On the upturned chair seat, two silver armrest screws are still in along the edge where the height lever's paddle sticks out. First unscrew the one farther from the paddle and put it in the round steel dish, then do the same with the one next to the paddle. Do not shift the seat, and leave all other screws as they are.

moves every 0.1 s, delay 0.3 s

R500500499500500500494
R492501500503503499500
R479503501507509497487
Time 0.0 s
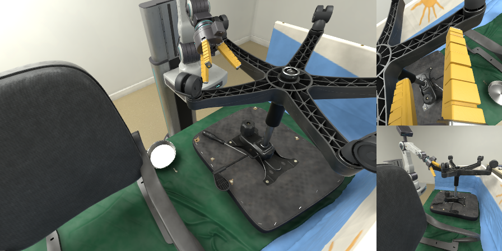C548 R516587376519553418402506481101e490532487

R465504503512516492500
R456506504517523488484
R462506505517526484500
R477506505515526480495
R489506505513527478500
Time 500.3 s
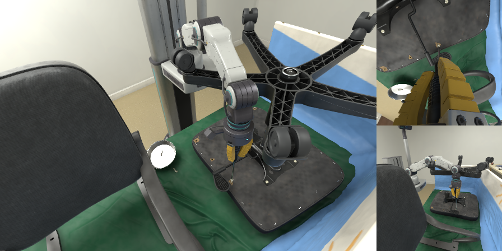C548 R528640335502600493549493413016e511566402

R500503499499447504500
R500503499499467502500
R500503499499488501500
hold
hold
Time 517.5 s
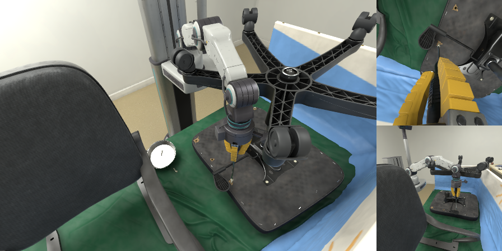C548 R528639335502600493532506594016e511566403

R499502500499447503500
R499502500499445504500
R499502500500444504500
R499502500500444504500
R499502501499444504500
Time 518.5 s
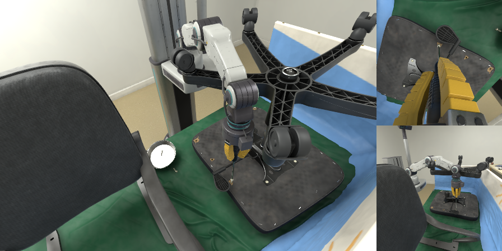C548 R528640335502600493405504532016e511566402

R499502500499444504500
R499502500499444504500
R499502500499444504500
R499502500499444504500
R499502500498443504500
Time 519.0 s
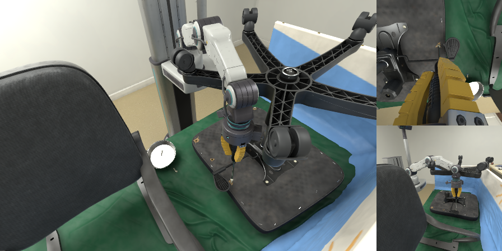C548 R528640335502600493432496427016e511566403

R499502500498444504500
R499502499499444504500
R499502499499444504500
R499502500498444504500
R499503500498444504500
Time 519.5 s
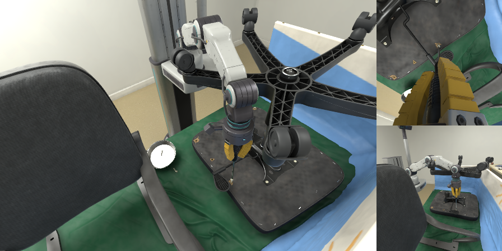C548 R528640335502600493529492405016e511565403

R499503499499444504500
R499503499499448504500
R499503499499467502500
hold
R499503499500497500500
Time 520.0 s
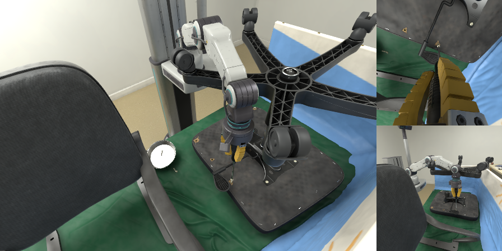C548 R528640335502600493597497477016e511566403

R499503499500499500500
hold
R499502500500501500500
R499498500500506499500
R499494500500514499500
R499493500500530498500
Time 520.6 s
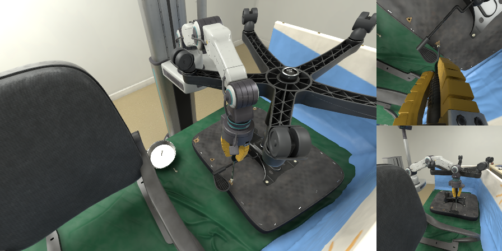C548 R528640335502600493600498497016e511566403

R499496500500545497500
R500499500501552496500
R500500500501554496500
R500500501501554496500
R499499501501554496500
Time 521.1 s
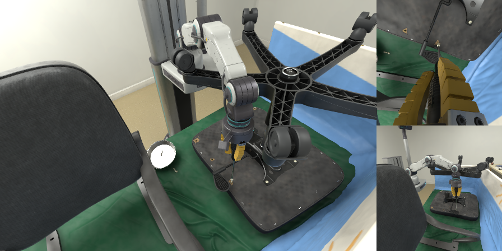C548 R528638335502600492589495455016e511565403

R499499500502554496500
R500499500502555496500
R500500500501555496500
R500499501501554496500
R500499501502554496500
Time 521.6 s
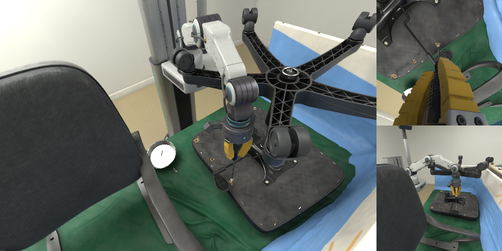C548 R527638335502600493509493401016e511565403

R500499500502554496500
R500500500501554496500
R499500501501554496500
R499500501502554497500
R500499500502554497500
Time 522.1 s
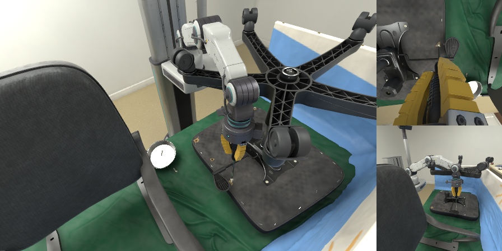C548 R528638335502600493419497441016e511566403

R500500500501555497500
R500499500500555497500
R499499501501554497500
R499499500501554497500
R500500500501554497500
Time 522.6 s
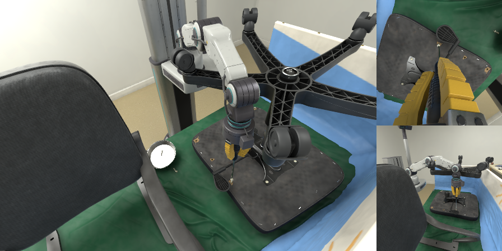C548 R528638335501600494408503538016e511566402

R500499500500554497500
R500499501500555497500
R500499501500551497500
R500500500500532498500
hold
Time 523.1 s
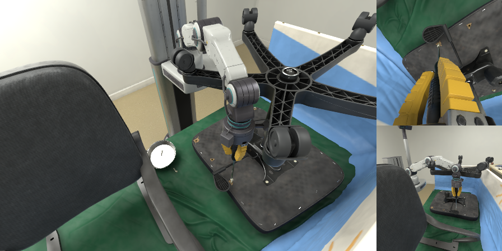C548 R528638335501600494484506599016e511566402

hold
R499499501500500500500
hold
hold
R500501500
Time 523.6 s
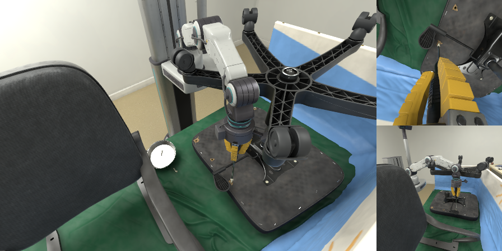C548 R528638335502600493533506594016e511566403

R500503500
R500506500
R500506500500496500500
R499504500500477502500
R499503500500457503500
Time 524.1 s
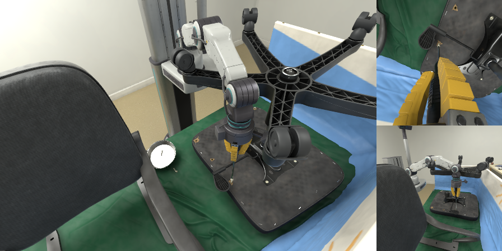C548 R528639335502600493533506594016e511566403

R499503500500447504500
R499503500499444504500
R499503500499443504500
R499503500499444504500
R499503500499444504500
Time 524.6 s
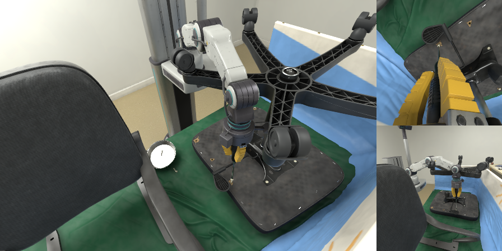C548 R528640335502600494470506595016e511567402

R499503500499444504500
R499503500499444504500
R499503500499444504500
R499503500499444504500
R499503500499444504500
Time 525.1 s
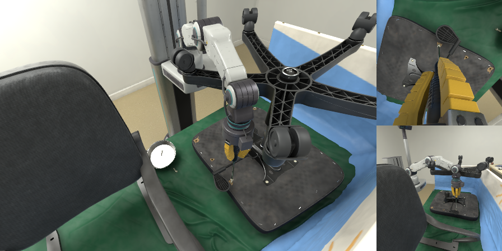C548 R528640335502600493402503522016e511566402

R499503500499444504500
R499503500499444504500
R499503500499444504500
R500503500499444504500
R500503500499444504500
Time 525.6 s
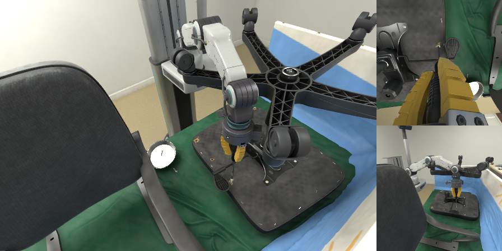C548 R528640335502600493425497434016e511566403

R499503499499444504500
R499503499498444504500
R499503500498444504500
R499503499499444504500
R500503499499444504500
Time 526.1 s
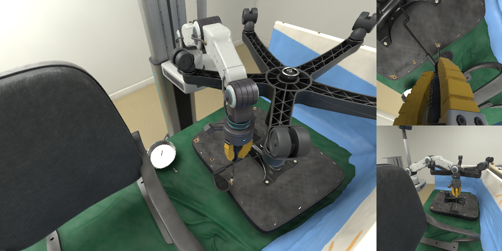C548 R528640335502600493529493405016e511566403

R500503500499444504500
R499503500499447504500
R499503500499467502500
R499503500500488501500
hold
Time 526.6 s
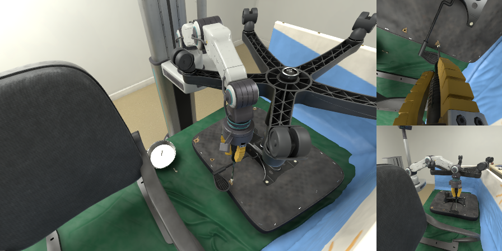C548 R528640335502600493597497477016e511566403

hold
R499498500500505500500
R499494500500514499500
R499494500500531498500
R500497500501546497500
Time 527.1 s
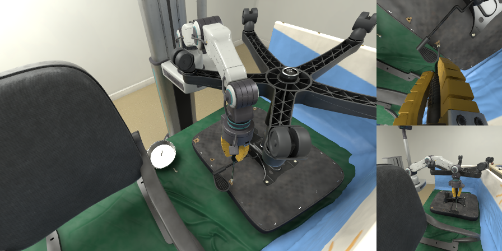C548 R528640335502600493600498495016e511566403

R500499500501552496500
R500499500501553496500
R499499501501554496500
R499500501501554496500
R500500500501554496500
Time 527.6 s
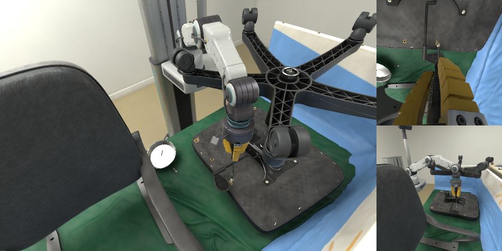C548 R528638335502600493572494430016e511565403

R500499500501554496500
R500499501502555496500
R500499501502555496500
R500500500501554496500
R500500500501554496500
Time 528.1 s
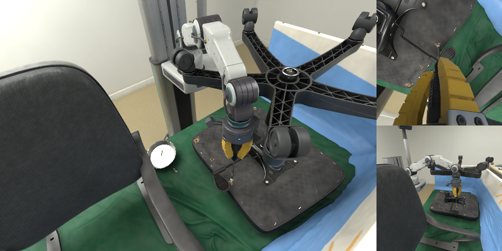C548 R528638335502600493488493401016e511565403

R499499500502554496500
R499499500502554496500
R499500501502554497500
R500500501501554497500
R500499500501555497500
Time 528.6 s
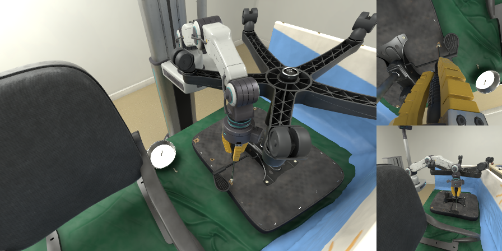C548 R528638335502600494405499468016e511566403

R500499500501555497500
R500499500501554497500
R500499501500554497500
R500499501500554497500
R499499500501554497500
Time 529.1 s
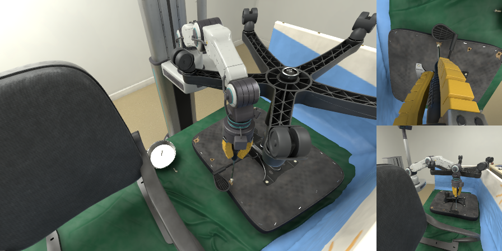C548 R528638335501600494424505564016e511567402

R499500500501555497500
R500500500500551497500
R500499501500532498500
hold
hold
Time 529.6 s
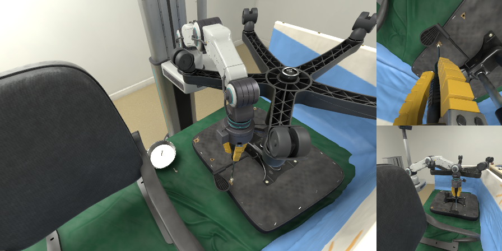C548 R528638335501600494515506599016e511567402

R500500500500500500500
hold
hold
R499500500
R500502499
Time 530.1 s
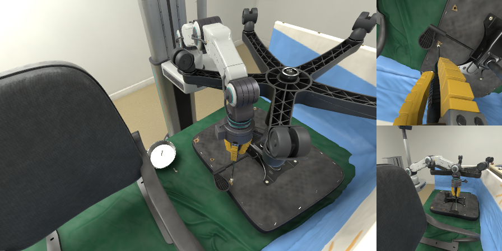C548 R528638335501600494533505594016e511566403

R500505499
R500505499500496500500
R499503500499477501500
R499502500499457503500
R499502500499447503500
R499502500499444503500
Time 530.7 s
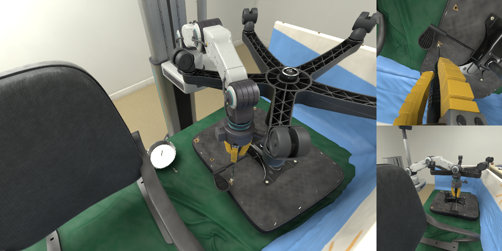C548 R528640335501600494531505595016e511567402

R499502500499444503500
R500502500499444504500
R500502500499444504500
R499502500499444503500
R499502500499444503500
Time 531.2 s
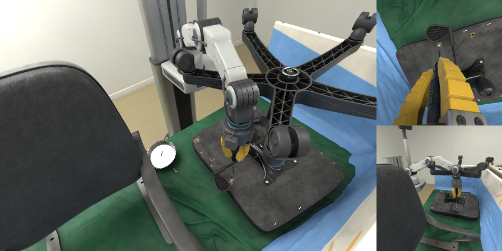C548 R528640335502600494451506587016e511567402

R499502500499444504500
R499502500499444504500
R500502500499444504500
R500502500498444504500
R499502500498444504500
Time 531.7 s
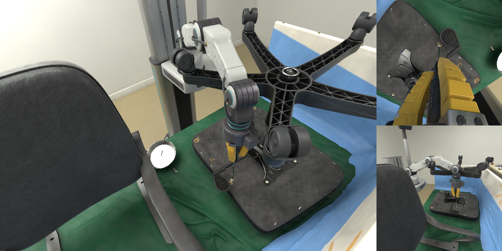C548 R528640335502600494400501491016e511567402

R499502499498444504500
R500502499498444504500
R500502499498444504500
R500502499498444504500
R500502499498444504500
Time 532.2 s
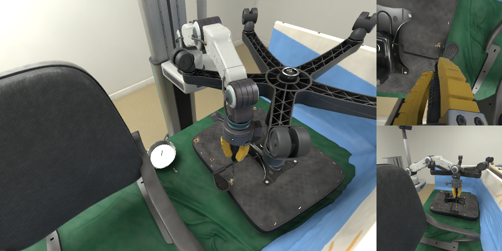C548 R528640335502600493458494410016e511566402

R500502499498444504500
R500502499498444504500
R500502499498444504500
R500502499498444504500
R500502499499448504500
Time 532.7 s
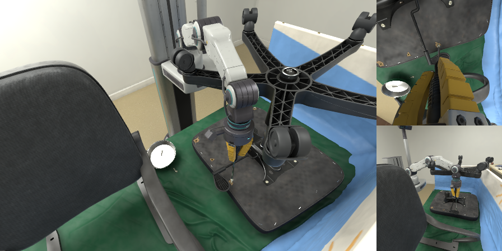C548 R528640335502600493557493418016e511566403

R500502499499467502500
R499502499499487501500
hold
hold
R499498499
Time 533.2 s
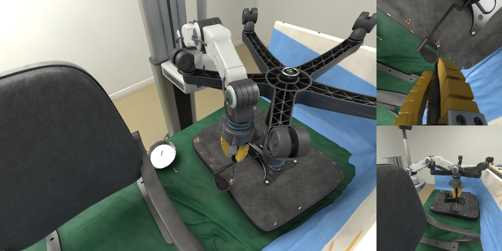C548 R528640335502600493600498494016e511567402

R499493500
R499486501
R499479502499501500500
R496470503495504498500
R493460505491507497500
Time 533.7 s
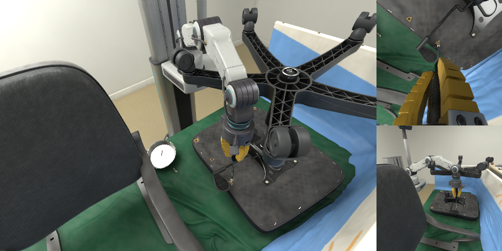C548 R528639335502600493600498497016e511566403

R491450508489510495500
R492444509490513495500
R495442511494518494500
R499443514499522494500
R502445518502524493500
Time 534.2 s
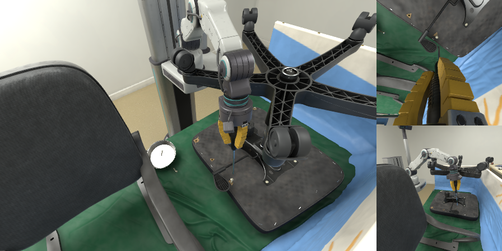C548 R525621337505598481599493487016e508548412

R504445521501524493500
R503446524498522492500
R502446526496519492500
R501447528495517492500
R501449529495515491500
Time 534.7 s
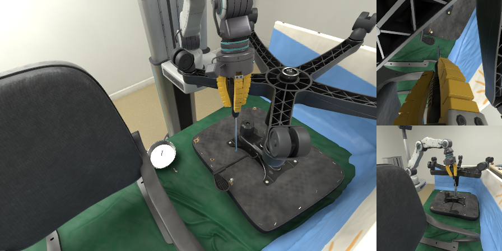C548 R525590345507596473584480450016e505534426

R501450531495515491500
R502451533497514491500
R502453535499513491500
R502456537500512491500
R503463543501513491500
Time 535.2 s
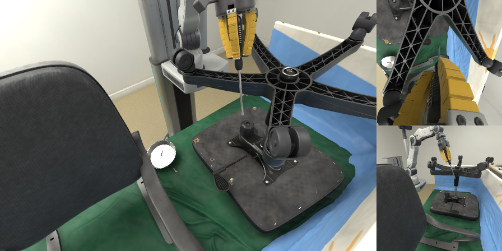C548 R527561361511591461560462429016e502521447

R503473548502513490500
R502494552503512491500
R501515552504511492500
R499533544505511492500
R497544534505512493500
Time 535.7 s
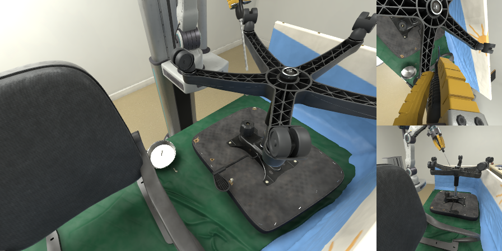C548 R528540383517588456533453418016e497516465

R494551517506515493500
R491553502505518494500
R489549489504518494500
R487541483503516495500
R489532484502513497500
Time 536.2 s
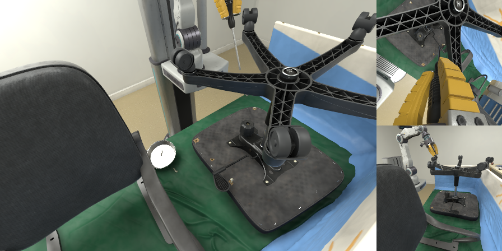C548 R527558404520588457505456411016e488516488

R491523487501510498500
R494512492501505499500
hold
R499499499500500500500
hold
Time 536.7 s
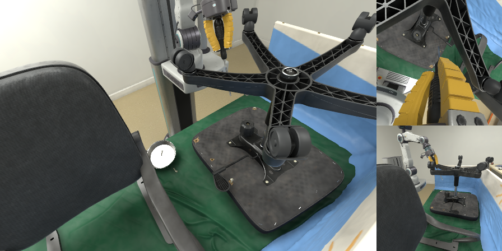C548 R522578398516589457477461411016e490515486

hold
hold
R500501498
hold
R500501498
hold
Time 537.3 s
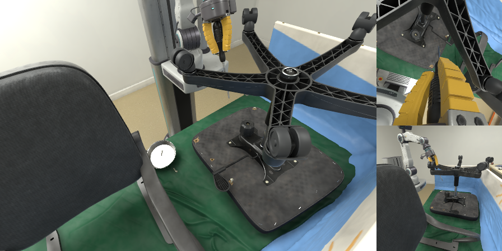C548 R521579397515589457476461411016e490515485

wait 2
R500502499
R500506499e500506500
R500511499e500512500
R500515499e500517500
R500519499e500519500
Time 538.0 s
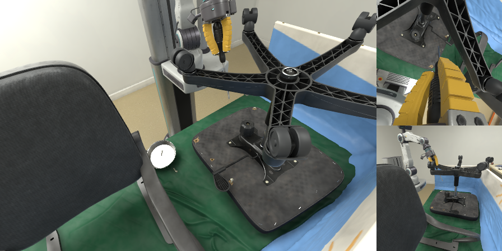C548 R521580397515589457476461411016e490515485

R500523499e500520500
R500526499e500520499
R500523499e500520500
R500519499e500520500
R500519499e500520500
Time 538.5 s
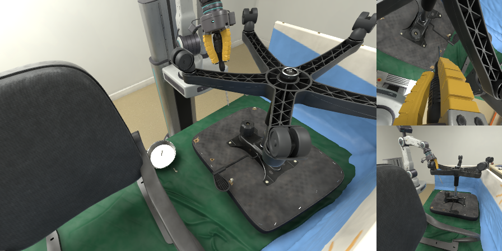C548 R521589397515589457476461411016e490524485

R500520499e500520500
R500520499e500520500
R500520499e500520500
R500519499e500520500
R500520499e500520500
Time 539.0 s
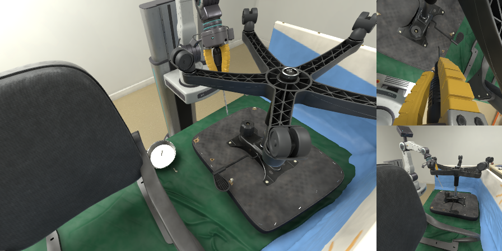C548 R522601397515589457476461411016e490535485

R500520499e500520500
R500520499e500520500
R500520499e500520500
R499520499e500520500
R499519499e500520501
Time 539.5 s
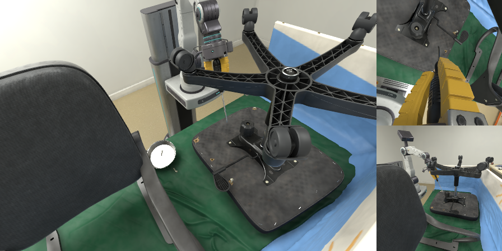C548 R522612397515589457476461411016e490546485

R500519499e500520500
R500520499e500520500
R500521499e500520500
R500520499e500520500
R500519499e500520501
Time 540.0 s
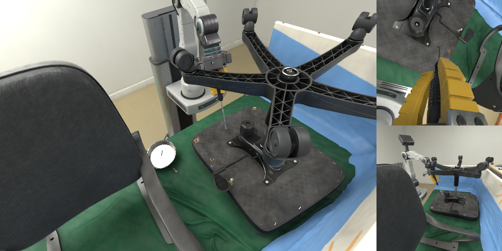C548 R522623397515589457476461411016e490557485

R500520499e500520500
R500519499e500520501
R500519499e500520501
R500519499e500520501
R500517499e500520501
